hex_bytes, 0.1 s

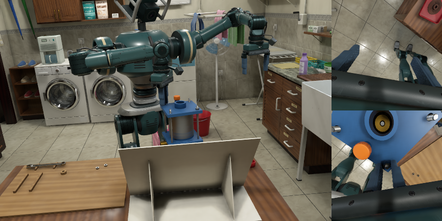R -30 357 1150, 0 100 0, -42 0 -91, 19. L 397 295 1357, 0 100 0, -91 0 -41, 110. Base. Camera 1463, -2 33 95, 100 6 0

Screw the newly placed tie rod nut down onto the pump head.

800800800801801990FFF800800800800800800000800800800
